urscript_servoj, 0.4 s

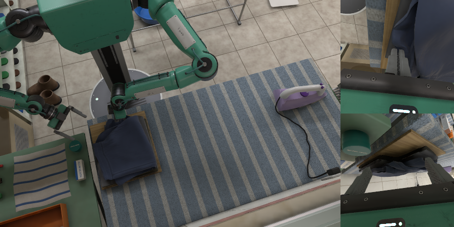R joints 60 83 -109 136 5 -18 54, 385 -245 908, 51 57 -65, -74 67 0, 110. L joints 78 18 -108 116 61 -61 13, 404 -62 891, 7 -29 -95, 100 -4 9, 3. Torso joints 709. Base. Camera 915 30 2037, -36 13 -93, 36 93 -1
servoj([1.0534, 1.4489, -1.8996, 2.3792, 0.0822, -0.3201, 0.9362]) # right
rq_move(0) # right
servoj([1.3628, 0.3066, -1.8776, 2.0293, 1.0644, -1.0713, 0.2311]) # left
rq_move(249) # left
set_torso([0.709])
set_base([0.000, 0.000, 0.0000])

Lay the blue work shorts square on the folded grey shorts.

servoj([1.0502, 1.4474, -1.8984, 2.3776, 0.0764, -0.3200, 0.9408]) # right
servoj([1.3798, 0.2641, -1.9061, 2.0059, 1.0844, -1.1237, 0.2443]) # left
rq_move(217) # left
set_torso([0.710])
set_base([0.000, 0.000, 0.0001])
